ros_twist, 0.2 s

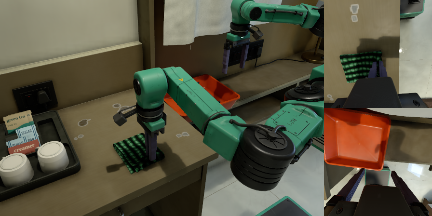R 475 27 180, 0 0 -100, 0 -100 0, 80. L 293 502 104, 2 0 -100, -100 0 -2, 7. Camera -213 770 644, 71 -43 -56, -52 -85 0

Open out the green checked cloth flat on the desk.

right_twist: {linear: {x: 0.000, y: 0.000, z: 0.000}, angular: {x: 0.00, y: 0.00, z: 0.00}}
right_gripper: {position: 0.080}
left_twist: {linear: {x: 0.002, y: 0.000, z: 0.025}, angular: {x: 0.00, y: 0.00, z: 0.00}}
left_gripper: {position: 0.000}
